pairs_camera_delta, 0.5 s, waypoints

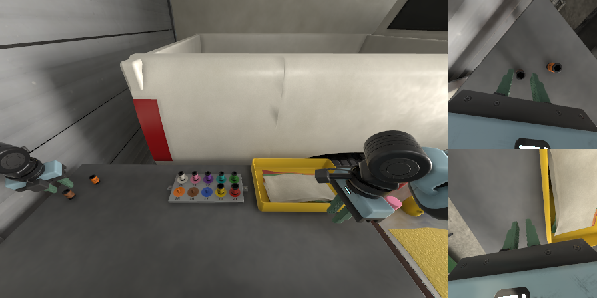R 295 173 395, 0 77 64, 0 -64 77, 15. L -586 136 538, -16 56 82, 87 -32 38, 36. Base. Head 0 40. Camera 514, 0 -77 -64

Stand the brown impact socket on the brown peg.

R: position x=+0 y=+0 z=+0 | L: position x=-1 y=+33 z=+26 rotation rx=+0.0 ry=+0.0 rz=+0.1 | base forward=+0 left=+0 turn_left=+0.0 | head pan=-0.1 tilt=+0.0
